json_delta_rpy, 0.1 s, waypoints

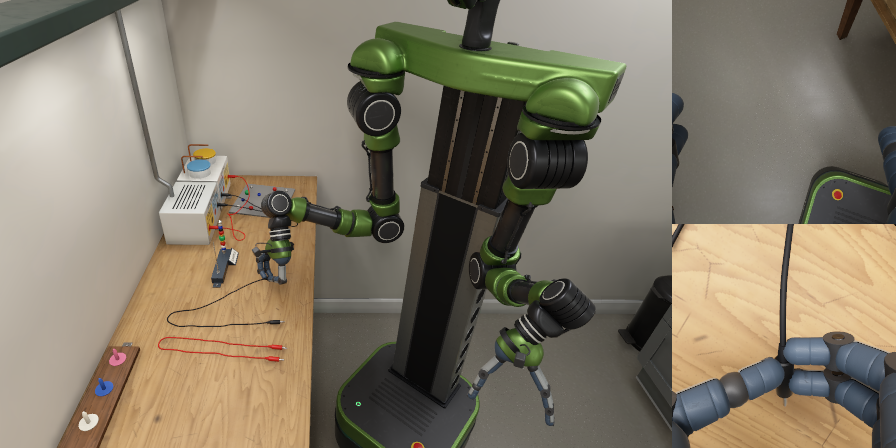R 363 -357 55, 28 -18 -94, -20 -97 12, 1, tips 0 -9 125, 12 9 129, -12 9 130. L 361 361 152, 47 25 -85, 22 -96 -16, 126, tips 0 75 145, 12 -74 147, -12 -74 147. Base. Camera 1005 406 961, -64 -51 -58, -64 77 3

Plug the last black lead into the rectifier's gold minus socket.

{"right": {"position": {"x": -44.3, "y": -69.9, "z": 26.0}, "rotation": {"roll": -21.7, "pitch": 1.6, "yaw": 15.0}, "thumb": {"thumb_x": 0.0, "thumb_y": 20.0, "thumb_z": -16.0}, "index": {"index_x": 0.0, "index_y": -17.8, "index_z": -11.9}, "middle": {"middle_x": 0.0, "middle_y": -20.9, "middle_z": -14.0}}, "left": {"position": {"x": 0.7, "y": -0.5, "z": -0.1}}}
